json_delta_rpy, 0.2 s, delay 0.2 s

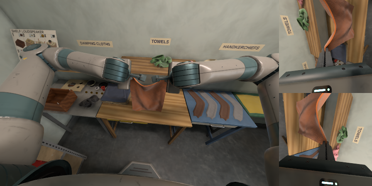R 571 -110 1257, 74 -1 -67, 67 -1 74, 3. L 572 106 1258, 74 -1 -67, -67 0 -74, 3. Base. Camera 135 8 1607, 67 7 -74, 10 -100 0

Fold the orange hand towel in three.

{"right": {"position": {"x": -0.5, "y": 0.0, "z": 0.2}, "grip": 0.00}, "left": {"position": {"x": -0.7, "y": -0.3, "z": 0.4}, "grip": 0.00}}
